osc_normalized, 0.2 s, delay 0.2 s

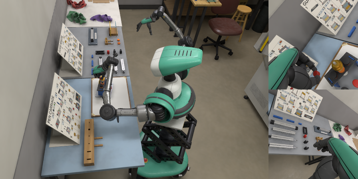R 404 -459 329, 0 1 -100, 100 0 0, 96, tips 15 -12 123, 21 106 124, 4 106 125, -13 107 122, -28 104 102. L 541 50 201, 0 0 -100, -100 -6 0, 4, tips 16 -33 124, 16 -58 126, 6 -45 63, -10 -42 56, -22 -42 51. Base. Camera -44 1011 1286, 21 -65 -73, -92 -38 6

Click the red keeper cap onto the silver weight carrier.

[0.000, 0.000, 0.000, 0.000, 0.000, 0.000, -1.00, 0.000, 0.000, 0.000, 0.000, 0.000, 0.000, 0.000, 0.000, 0.000, 0.000, 0.000, 0.000, 0.000, 0.000, 0.000, 0.026, -0.076, -0.014, 0.000, 0.000, 0.000, 1.00, 0.000, 0.000, 0.000, 0.000, 0.000, 0.000, 0.000, 0.000, 0.000, 0.000, 0.000, 0.000, 0.000, 0.000, 0.000, 0.000, 0.000, 0.000]
